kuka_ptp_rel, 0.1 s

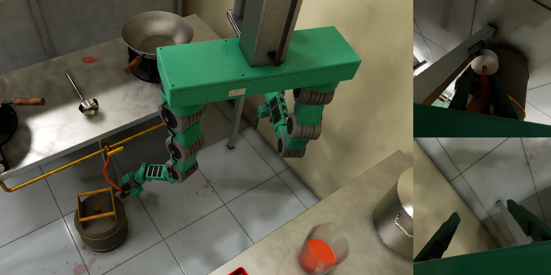R joints 14 -17 14 89 33 -104 18, 346 -323 386, 0 0 -100, 0 100 0, 104. L joints 31 -7 0 51 -49 -37 144, 218 492 189, 10 58 -81, -87 -34 -35, 34. Torso joints 27. Base. Camera -776 442 1886, 58 -22 -78, -28 -96 7

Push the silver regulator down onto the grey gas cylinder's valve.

L: PTP_REL {A1 0.27, A2 1.50, A3 -0.69, A4 -1.62, A5 -1.48, A6 0.63, A7 1.11}
